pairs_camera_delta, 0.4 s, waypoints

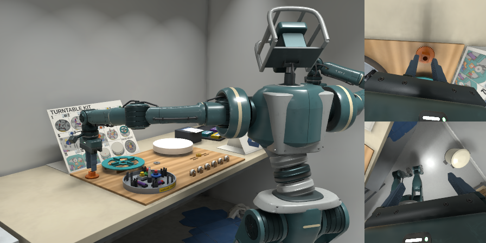R 597 -56 1625, -1 98 19, 97 -4 25, 110. L -373 186 1448, -1 98 20, -64 -16 75, 33. Base. Camera 531, 1 -98 -20

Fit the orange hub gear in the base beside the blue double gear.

R: position x=+0 y=+0 z=+0 | L: position x=+0 y=+21 z=+5 | base forward=+0 left=+0 turn_left=+0.0
